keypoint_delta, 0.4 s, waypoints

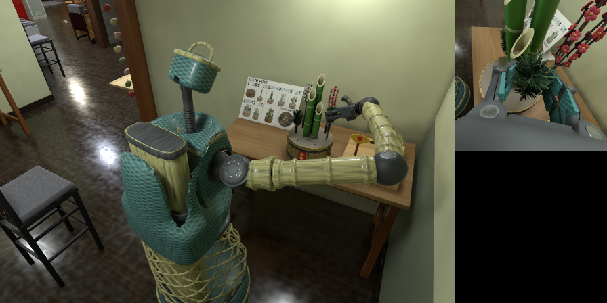R 540 776 1363, -41 57 71, 87 0 50, 59. Base. Camera 1020, -2 59 80, 100 3 0

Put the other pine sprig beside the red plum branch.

R497505504510500505491500495 B500500500
